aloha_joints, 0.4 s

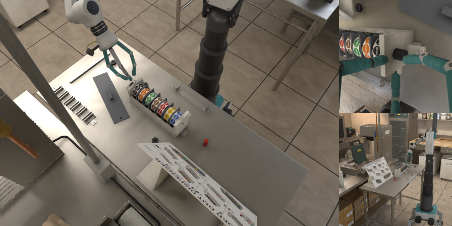R joints 33 86 -73 114 -69 36 -46, 346 -231 122, 12 58 -81, -63 -58 -52, 28, tips 0 -20 200, 18 10 199, -17 10 200. Torso joints 537. Base. Camera 842 220 998, -43 -23 -88, -49 87 1
[0.580, 1.496, -1.279, 1.982, -1.204, 0.631, -0.798, 0.16, 0.000, -0.020, 0.200, 0.018, 0.010, 0.199, -0.017, 0.010, 0.200, 0.537, 0.000, 0.000, 0.000]

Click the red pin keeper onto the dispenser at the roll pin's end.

[0.796, 1.377, -1.157, 2.116, -1.438, 0.973, -0.537, 0.16, 0.000, -0.021, 0.199, 0.018, 0.010, 0.199, -0.018, 0.011, 0.200, 0.536, 0.000, 0.000, 0.000]
